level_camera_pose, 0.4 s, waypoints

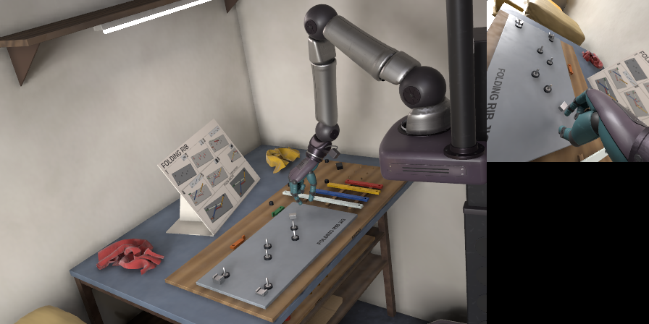R 51 824 1578, 0 100 0, -96 0 -28, 12, tips 15 28 124, 15 65 126, 6 44 74, -9 41 65, -22 39 59. Base. Camera 1661, -7 38 92, 98 18 0
R513706645500600500404500472012t500500500i500500500m500500500r500500500l500500500 B500500500

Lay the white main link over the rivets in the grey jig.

R525707662501600500432501426012
